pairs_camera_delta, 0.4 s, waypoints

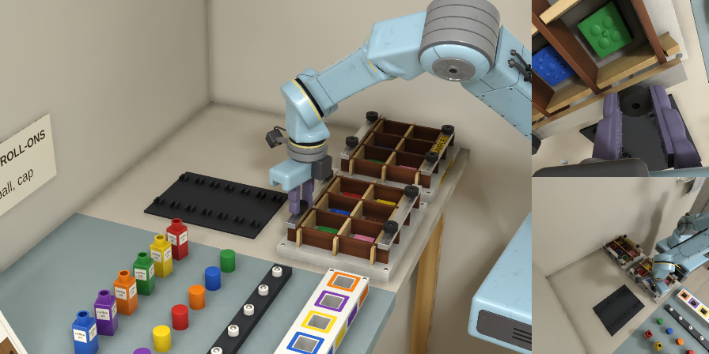R 69 40 1543, -1 88 47, -65 35 -67, 24. Camera 855, 1 -88 -48

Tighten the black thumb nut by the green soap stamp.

position x=-1 y=+3 z=+1 rotation rx=+0.4 ry=+2.3 rz=+0.9 grip=+10
